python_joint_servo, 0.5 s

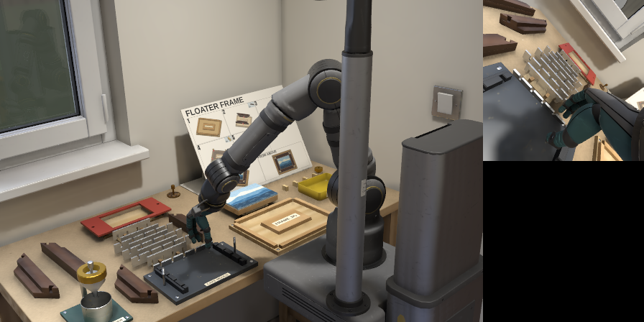R joints -76 8 -29 131 -44 27 85, 344 238 52, -11 0 -99, 99 1 -11, 38, tips 13 13 105, 18 64 106, 3 62 106. Torso joints 523. Base. Camera -700 928 749, 73 -58 -36, -63 -77 -4
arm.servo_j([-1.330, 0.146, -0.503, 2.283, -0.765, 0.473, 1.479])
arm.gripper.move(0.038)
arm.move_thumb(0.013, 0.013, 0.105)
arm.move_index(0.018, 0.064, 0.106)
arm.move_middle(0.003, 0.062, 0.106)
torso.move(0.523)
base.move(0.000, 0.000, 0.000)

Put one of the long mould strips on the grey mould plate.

arm.servo_j([-1.473, 0.194, -0.546, 2.292, -1.123, 0.510, 1.907])
arm.gripper.move(0.011)
arm.move_thumb(0.013, 0.023, 0.104)
arm.move_index(0.018, 0.049, 0.105)
arm.move_middle(0.003, 0.049, 0.105)
